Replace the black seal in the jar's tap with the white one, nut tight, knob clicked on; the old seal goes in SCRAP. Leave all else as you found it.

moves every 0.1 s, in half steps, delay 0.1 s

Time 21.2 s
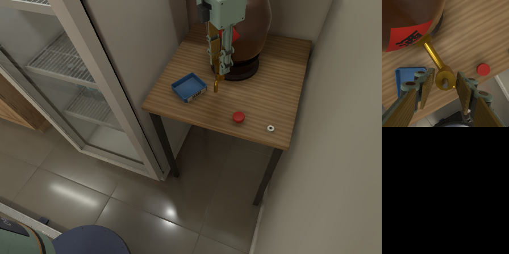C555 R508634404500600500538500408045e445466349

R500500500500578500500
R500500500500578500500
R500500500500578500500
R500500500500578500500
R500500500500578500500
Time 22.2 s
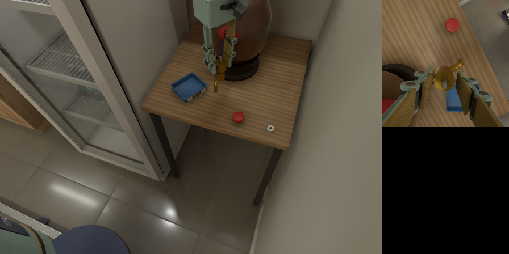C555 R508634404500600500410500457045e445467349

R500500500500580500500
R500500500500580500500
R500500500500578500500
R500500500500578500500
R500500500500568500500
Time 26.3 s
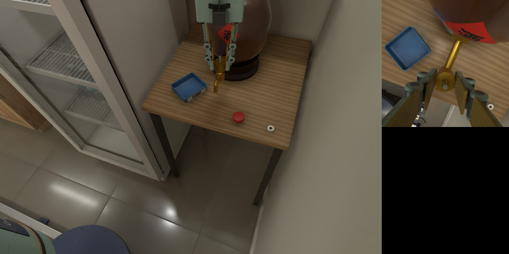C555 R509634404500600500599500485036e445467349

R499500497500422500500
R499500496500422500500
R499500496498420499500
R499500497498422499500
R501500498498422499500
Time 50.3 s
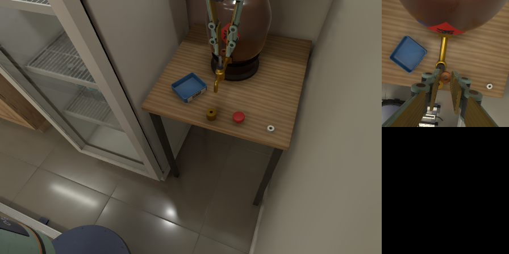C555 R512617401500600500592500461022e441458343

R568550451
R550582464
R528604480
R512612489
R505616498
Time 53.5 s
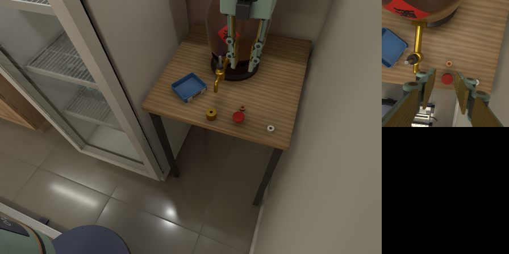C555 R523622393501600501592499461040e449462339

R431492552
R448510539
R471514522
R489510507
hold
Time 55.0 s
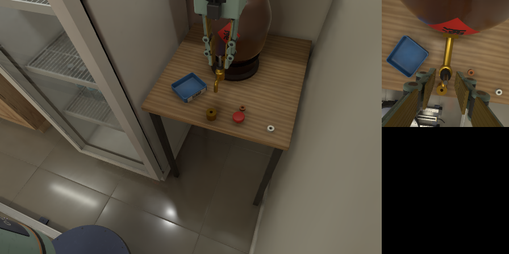C555 R508631404499600499592500461040e444465349

hold
hold
R500498500501500498472
hold
hold
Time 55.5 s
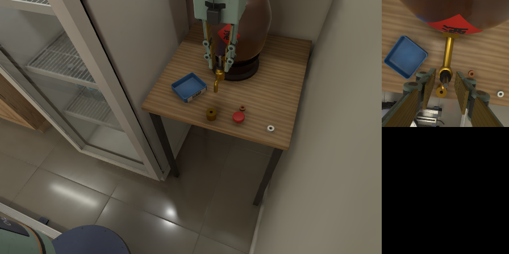C555 R508633404500600500592500461040e444466349

hold
hold
hold
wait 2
R500486500
R500466500
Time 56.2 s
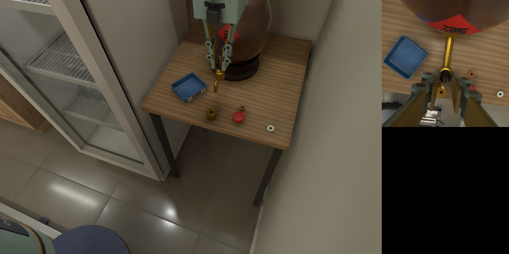C555 R508633404500600500592500461022e444466349

R500444500
R497434501499500502500
R483440507
R463456515
R434476532
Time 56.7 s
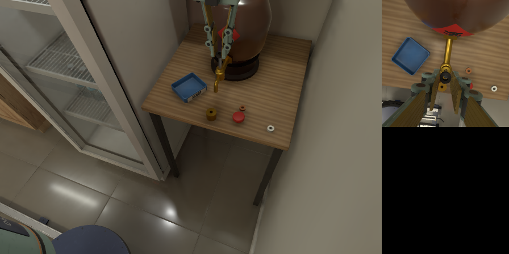C555 R507620404500600500592500461022e439458345

R408496545
R398516550
R402532545
R433562530
R465590515
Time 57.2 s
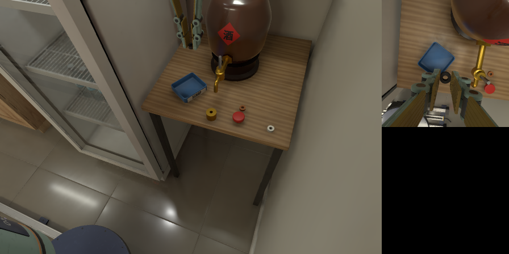C555 R487619415501600499592498461022e426454353

R490612505
R497620501
R503618499
R503606499
R503578499
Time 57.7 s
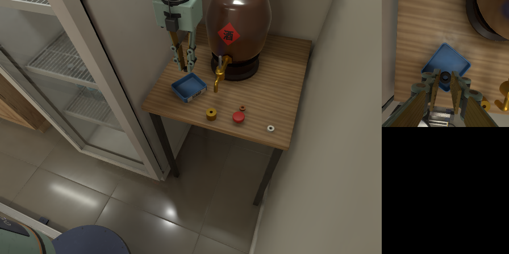C555 R479649418499600498592500461022e433470365

R501550498
R501522498
hold
hold
R501498498
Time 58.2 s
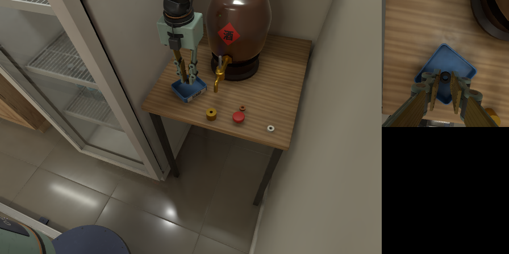C555 R480661418500600500592500461022e437478369

hold
R500500500
R500506500
R500518500
R500532500
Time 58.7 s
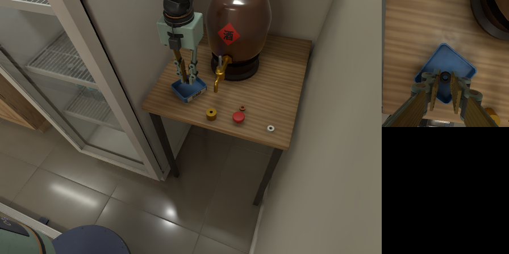C555 R480661417500600500592500461022e437478369

R502542501
R500538500
R500526500
R498512499503500499510
R500506500503500499509
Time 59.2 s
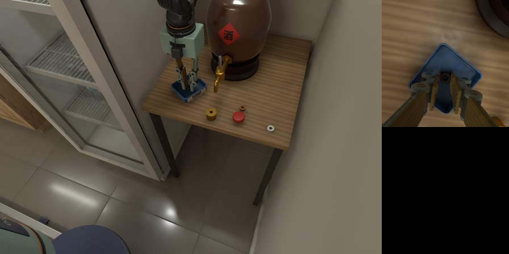C555 R480670418500600499592500461022e440485372

R500502500500500500500
hold
hold
hold
hold
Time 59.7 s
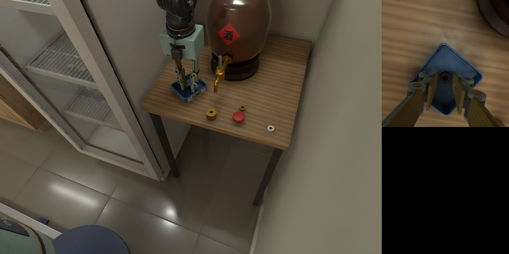C555 R480671418500600500592500461031e440485372

hold
R500482500
R500464500500500500509
R500446500
R502440494
R503454467
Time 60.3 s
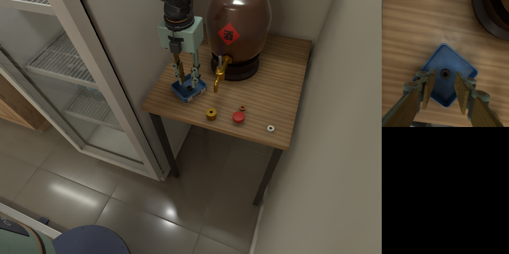C555 R480662418500600500592500461040e438480369

R505474436
R508494403
R509498382
R521500376
R537500381
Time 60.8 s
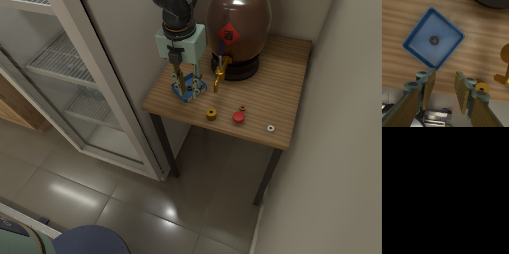C555 R482657394500600501592500461040e440469357

R563500397
R589500419
R608502438
R615502449
R619502454
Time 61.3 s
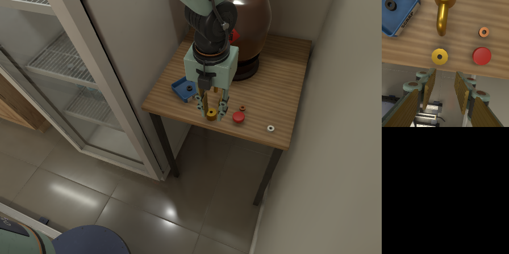C555 R503657371499600501592502461040e454469339

R622500458
R625500469
R626504484
R617508504
R602514516
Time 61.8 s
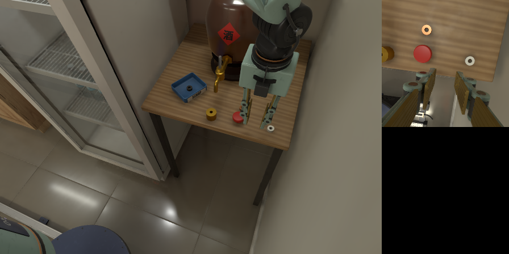C555 R536657362497600500592503461040e470480328

R569526515
R533532509
R511522506
hold
hold
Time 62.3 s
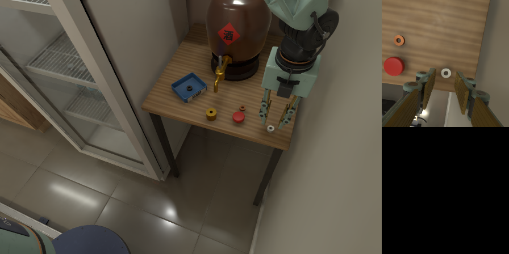C555 R549663365498600500592501461040e477493329

hold
R500510500
R500520500
R501532498
R499538497
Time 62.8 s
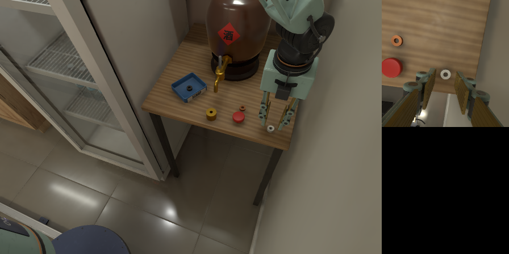C555 R549666365500600500592500461040e477493330

R498536499
R500526500
hold
R500502500
hold
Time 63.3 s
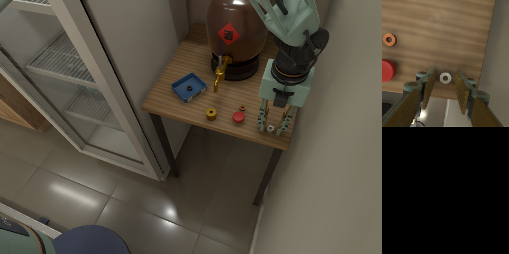C555 R549672365500600500592500461040e480498331

R500500500500500500472
hold
hold
hold
hold
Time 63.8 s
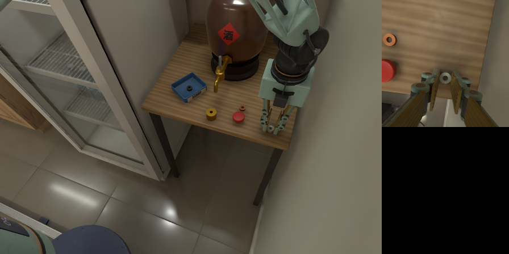C555 R549672365500600500592500461022e480498331

hold
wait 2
R500486500
R500468500
R500440500
R500422500
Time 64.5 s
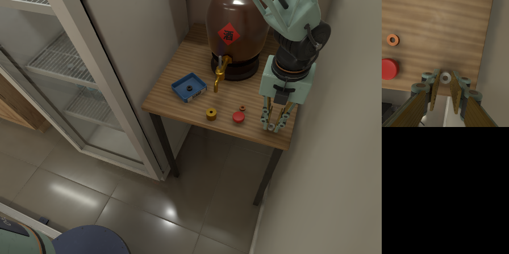C555 R548669365500600500592500461021e478496330

R500402500
R500390500
R497382503
R493384508
R480392521
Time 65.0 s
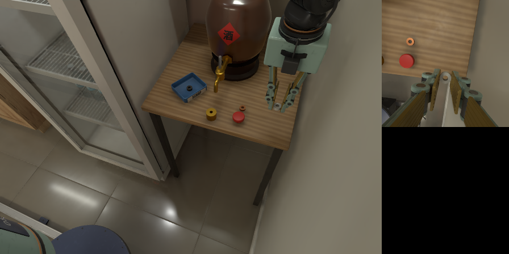C555 R548639365501600501592499461021e469478326

R464402536
R445424555
R427448570
R420474578
R417490581
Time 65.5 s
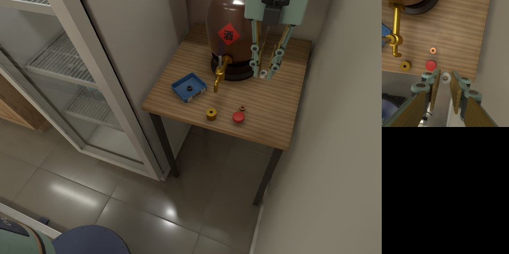C555 R534618379501600500592499461021e455462329

R414498583
R417500581
R427502572
R437506561
R458512541
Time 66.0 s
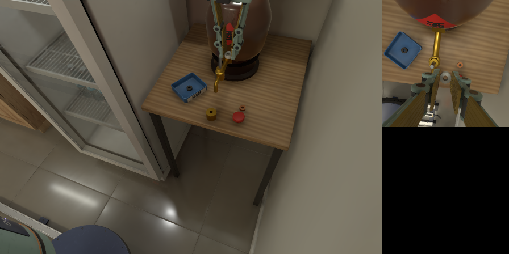C555 R513618400501600499592499461021e442458342

R480518521
R494514506
hold
hold
hold
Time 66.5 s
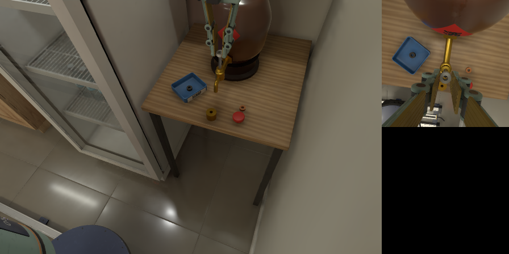C555 R508620404500600500592500461021e440459345

R500502500
R500504500
R499508502
R499510502
R500510500
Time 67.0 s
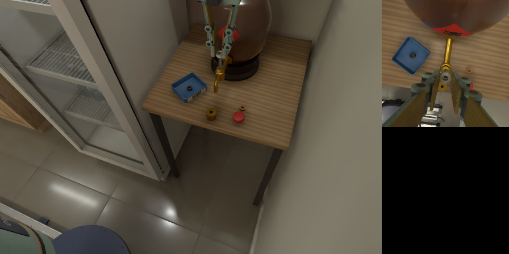C555 R508621404500600500592500461021e441460346

R501512498
R500512500
R500512500
R500510500
R500510500
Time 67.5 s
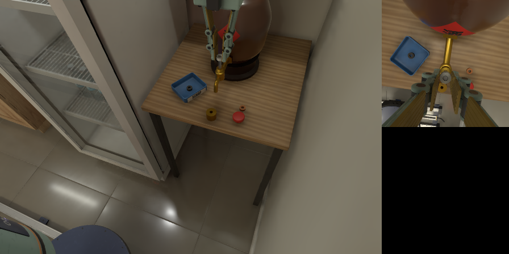C555 R508624404500600500592500461021e442461346

R500510500
R500510500
R499510502
R500510500
R500510500
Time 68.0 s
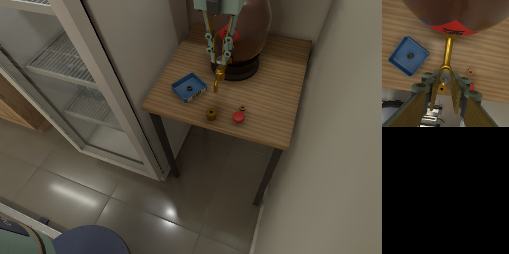C555 R508627404500600500592500461021e443463347

R500510500
R499510502
R500510500
R500510500
R500512500
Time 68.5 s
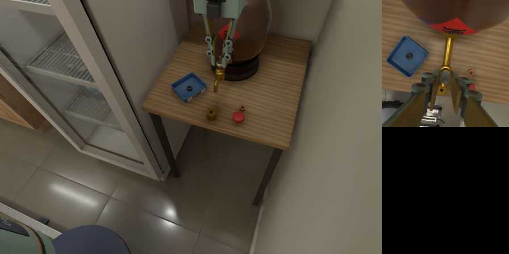C555 R508630404500600500592500461021e443464348

R500510500
R500510500
R500510500
R500510500
R499508502
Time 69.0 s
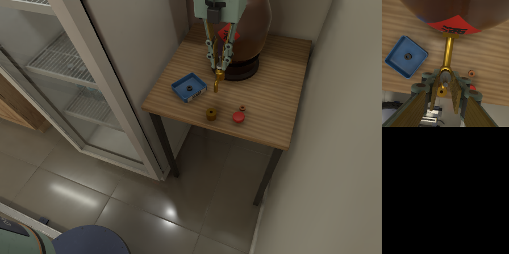C555 R508633404500600500592500461021e444466349

R500504500
hold
hold
R500500500
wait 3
R500500500500500500518
hold
hold
